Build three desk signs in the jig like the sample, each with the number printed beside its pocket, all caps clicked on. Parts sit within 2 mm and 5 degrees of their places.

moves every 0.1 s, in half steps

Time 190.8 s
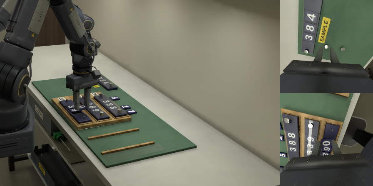C521 R455665630500600500426500433035e432541594 L445668737500600500423500437024e389563708

R474512502500560500500
R488508500500536500500
hold
R499498497
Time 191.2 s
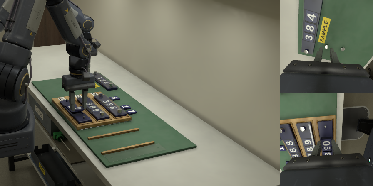C521 R453666631500600500413500451035e428541598 L445668737500600500423500437024e389563708

hold
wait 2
R499500497500502500500
hold
hold
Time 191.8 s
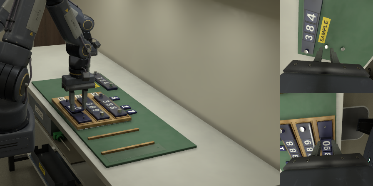C521 R453666631500600500413500451035e428541598 L445668737500600500423500437024e389563708

hold
R501508498503500499500
R501518498
R499520497
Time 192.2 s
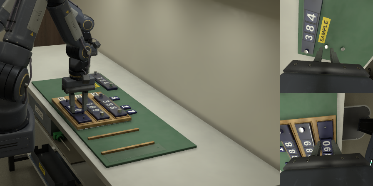C521 R453669631500600500413500451035e429542599 L445668737500600500423500437024e389563708

R498514499
R498510499
R499508497
hold
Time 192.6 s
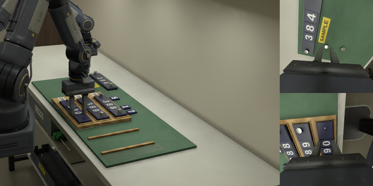C521 R453671631500600500413500451035e430543601 L445668737500600500423500437024e389563708

hold
hold
R498498499500500500510
R498498499500500500509
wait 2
